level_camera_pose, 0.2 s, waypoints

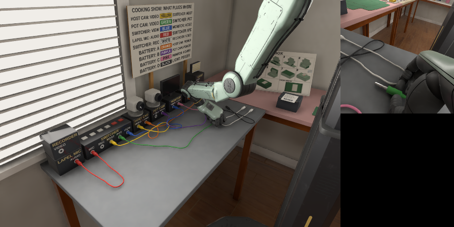R 263 637 1054, 23 92 31, 79 1 -61, 2, tips 23 40 129, 25 70 131, 8 53 90, -14 49 79. Base. Camera 635, 0 48 88, 100 -1 0
R566659514523592531579501439002t500500500i500500500m500500500r500500500 B500500500

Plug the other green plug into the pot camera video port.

R566659514523592531580500439000t501512494i502488493m500500497r500500498
